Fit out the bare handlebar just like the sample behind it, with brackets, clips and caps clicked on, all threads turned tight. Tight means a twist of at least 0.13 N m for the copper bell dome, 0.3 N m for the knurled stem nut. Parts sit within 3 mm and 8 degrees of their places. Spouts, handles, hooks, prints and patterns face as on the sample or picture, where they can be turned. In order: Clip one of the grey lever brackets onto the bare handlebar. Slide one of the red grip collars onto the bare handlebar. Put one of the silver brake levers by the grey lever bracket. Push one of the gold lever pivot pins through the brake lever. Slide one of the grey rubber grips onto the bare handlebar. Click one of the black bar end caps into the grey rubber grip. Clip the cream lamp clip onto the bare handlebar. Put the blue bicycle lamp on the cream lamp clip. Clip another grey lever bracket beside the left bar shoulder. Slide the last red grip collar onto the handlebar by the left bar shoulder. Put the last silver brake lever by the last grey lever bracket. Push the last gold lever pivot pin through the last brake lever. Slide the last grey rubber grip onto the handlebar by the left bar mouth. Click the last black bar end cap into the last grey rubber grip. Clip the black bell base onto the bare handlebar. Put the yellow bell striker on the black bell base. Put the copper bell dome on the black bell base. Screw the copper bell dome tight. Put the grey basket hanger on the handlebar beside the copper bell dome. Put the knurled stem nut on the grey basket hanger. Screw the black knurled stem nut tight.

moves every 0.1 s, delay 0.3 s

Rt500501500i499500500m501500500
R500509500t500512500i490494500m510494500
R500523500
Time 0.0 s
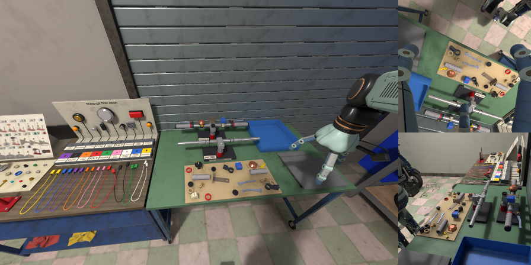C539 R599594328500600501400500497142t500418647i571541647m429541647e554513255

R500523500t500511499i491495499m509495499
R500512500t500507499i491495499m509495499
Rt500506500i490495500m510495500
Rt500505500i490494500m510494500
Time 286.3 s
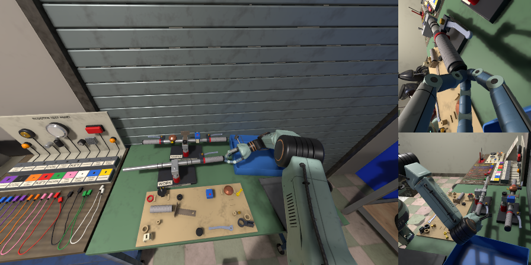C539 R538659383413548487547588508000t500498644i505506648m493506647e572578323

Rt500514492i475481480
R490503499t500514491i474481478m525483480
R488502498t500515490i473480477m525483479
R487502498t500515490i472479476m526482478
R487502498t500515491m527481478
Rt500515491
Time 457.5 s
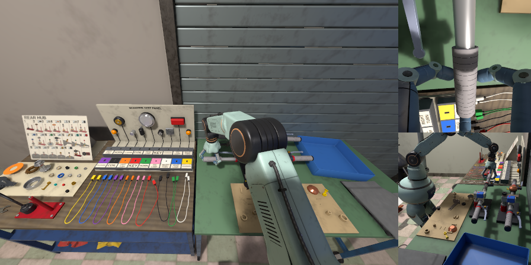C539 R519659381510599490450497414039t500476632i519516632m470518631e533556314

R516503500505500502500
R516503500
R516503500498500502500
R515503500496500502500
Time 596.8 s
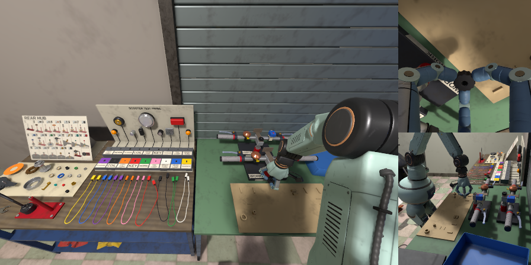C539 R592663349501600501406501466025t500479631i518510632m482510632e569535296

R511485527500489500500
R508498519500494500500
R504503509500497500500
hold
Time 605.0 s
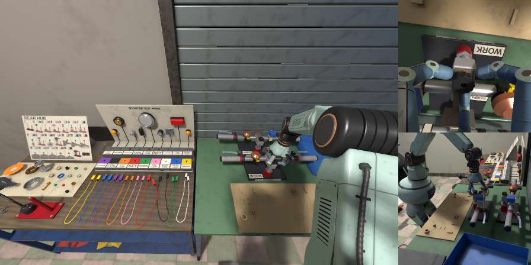C539 R601651371500600500404500530039t500473632i524513632m476514633e572543303

R500500500501449500500
R500500500500452500500
R501500500500470500500
hold
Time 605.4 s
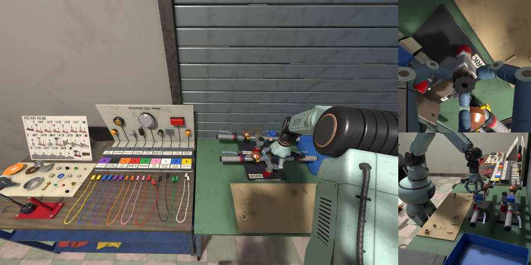C539 R601651371500600500411500454039t500473632i524513632m476514633e572543303

hold
R500500500500500500500
hold
Rt500506500i496498500m504498500
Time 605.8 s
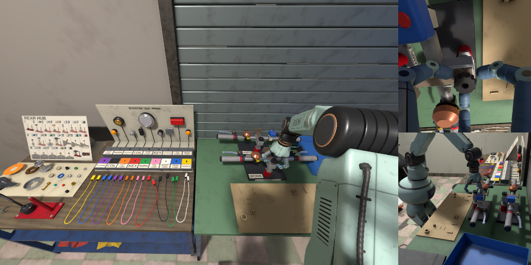C539 R601651371500600500441500419039t500473632i524513632m476514633e572543303

hold
Ri496498500m504498500
Rt500503500i496498500m504498500
Rt500497500i496498500m504498500
Ri499500500m504498500
Rt500499500i499500499m501500499
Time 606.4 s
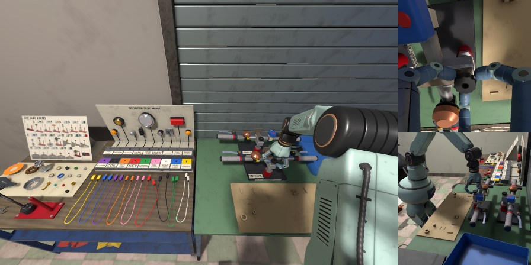C539 R601651371500600500441500419031t500478632i521512632m479512633e573543303

R500500500t500508497i490494494m509495494
Rt500515492i481489486m518490486
Rt500518489i477487481m523487481
Rt500513492i481490486m518490486
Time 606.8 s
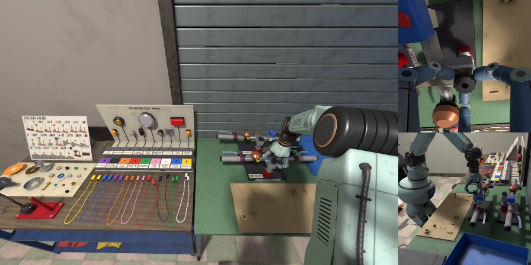C539 R601651371500600500441500419029t500476632i520511633m482511633e573543303

Rt500510494i484491489m515491489
R500499500500503500500
R500499500500522500500
R500499500500541500500
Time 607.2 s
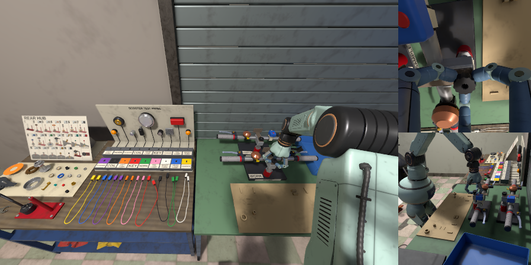C539 R601651371500600500441500419024t500480631i518510631m484510631e573543303

R500499500500550500500t500511493i483491488m516491488
R500499500500552500500t500513492i481490486m518490486
R500499500500553500500t500515491i479489484m520489484
R500499500500552500500t500516490i478488482m521488483
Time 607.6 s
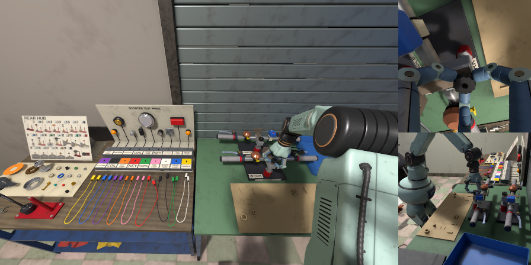C539 R601651371500600500419500441024t500479631i518510632m483509631e573543303

R500499500500552500500
R500499500499553500500
R499499500499552500500
R499499501500551500500
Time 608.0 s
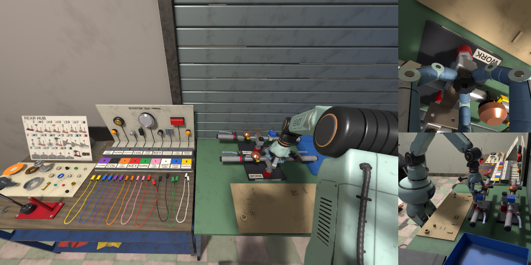C539 R601651371500600500401500514023t500480631i517510631m483509631e573543302

R500498500500551499500
R500498500500551499500
R500499501500552500500
R500499500500553500500
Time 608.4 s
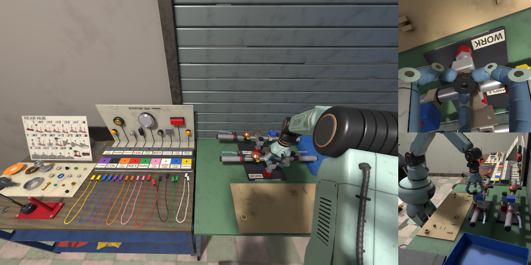C539 R601651371500600500440500580023t500480631i517509631m483509631e572543303

R500498500500552500500
R499498500500552499500
R499498500500552499500
R500498500501552500500
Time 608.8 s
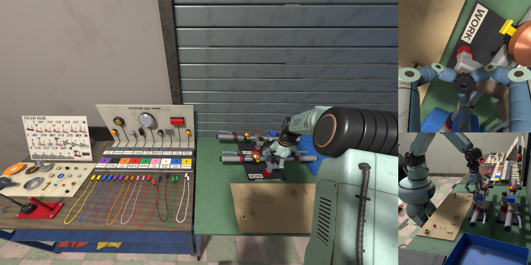C539 R601651371500600500514500599023t500480631i517510631m483509631e573543303

R500499500501552500500
R500498500500553499500
R500498500499553499500
R499498500500552500500
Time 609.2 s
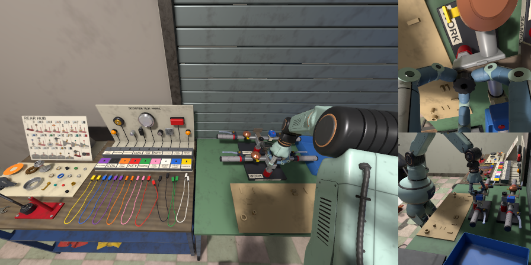C539 R601651371500600500579500561023t500480632i517510631m483509631e573543303

R499498500500552500500
R500498500500552499500
R500498500500551499500
R500498500500551500500t500516489i479489483m522489482
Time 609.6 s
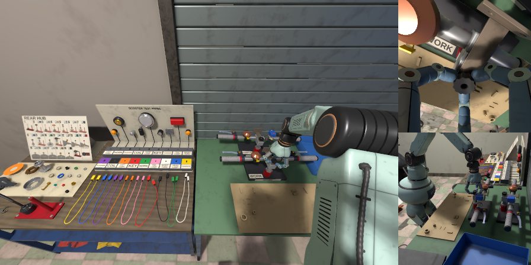C539 R601651371500600500599500488023t500480631i517510631m483509632e573543303

R500498500500553500500
R499498500500553499500
R499498500500552499500
R500498500500549500500
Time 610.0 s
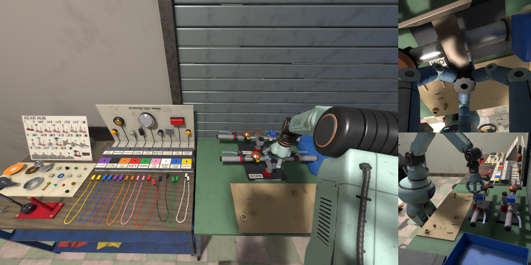C539 R601652371500600500563500422023t500480631i517510631m483509632e573543303

R500498500500530500500
R500498500500511500500
Rt500514491i480489485m520489484
Rt500510494i484492490m516492489
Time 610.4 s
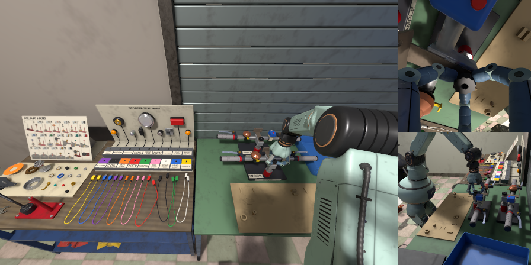C539 R601652371500600500499500400023t500480631i517510631m483510632e573543302

hold
Ri484492489
R500498500
R500497500
hold
Rt500511492i483491487m517491487
Rt500513491i481489485m519490485
Rt500515490i479488483m521489483
Rt500508495i488494492m512494492
Rt500499500i499500500m501500500
Rt500497500i502501500m498501500
Rt500496500i503502500m497502500
Rt500494500i505503499m495503499
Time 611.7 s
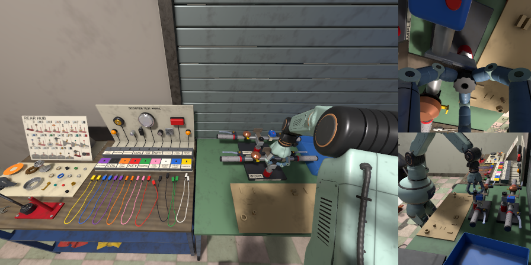C539 R601651371500600500481500402024t500480631i517510632m483510632e573543302

R499500499i505503499m494503499
Ri503501500m496502500
hold
R500500500499489500500
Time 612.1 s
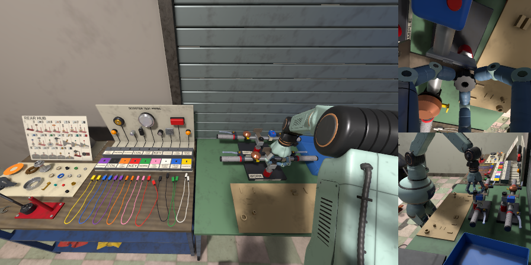C539 R601651371500600500481500402032t500475632i521513633m480512633e573542302

R501500500500468500500
R501500500500453500500
R500500500500448500500
R500500500500449500500
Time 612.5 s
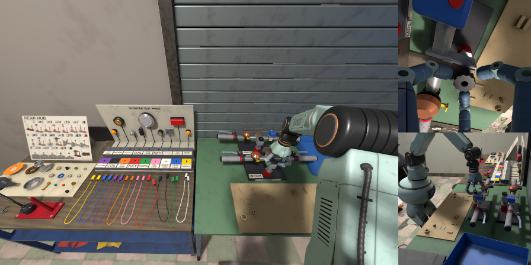C539 R601651371500600500487500401039t500472632i524514632m476514632e572542302

R500500500500449501500
R500500500500448501500
R500500501500448500500
R500500501500448500500
